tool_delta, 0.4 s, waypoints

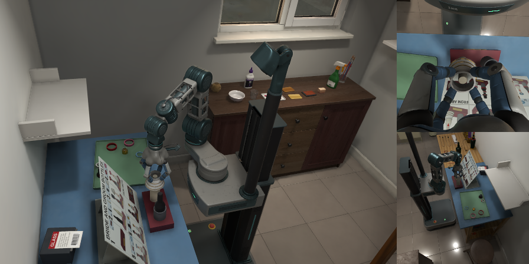R -106 1017 1025, -1 100 -1, -44 -1 -90, 50, tips 0 -34 157, 34 0 157, 0 34 157, -34 0 157. Base. Camera 1211, 5 60 80, 100 -8 0

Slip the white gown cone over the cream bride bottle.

R500499550502501502485t500509497i482500494m500482493r518500493 B500500500
